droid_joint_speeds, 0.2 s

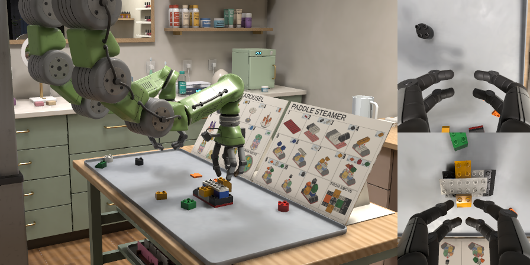R joints -17 11 30 63 132 131 58, 538 -62 903, 0 0 -100, -2 100 -1, 35, tips 18 -25 145, 18 26 146, -18 11 141, -18 -12 142. L joints 14 3 33 70 130 135 -80, 509 301 899, 0 -1 -100, 96 -28 0, 33, tips 18 24 131, 18 -24 131, -18 -24 131, -18 25 130. Torso joints 799. Base. Camera -249 -1289 1348, 48 85 -21, 87 -49 0

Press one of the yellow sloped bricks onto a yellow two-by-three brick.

[-0.10, -0.27, 0.35, 0.07, -0.16, 0.25, -0.49, 0.65, 0.000, -0.002, 0.003, 0.000, -0.001, 0.001, 0.000, 0.041, 0.014, 0.000, -0.036, 0.009, 0.00, 0.04, -0.10, 0.06, 0.00, 0.00, 0.00, 0.74, 0.000, 0.000, 0.000, 0.000, 0.000, 0.000, 0.000, 0.000, 0.000, 0.000, 0.000, 0.000, 0.008, 0.000, 0.000, 0.00]
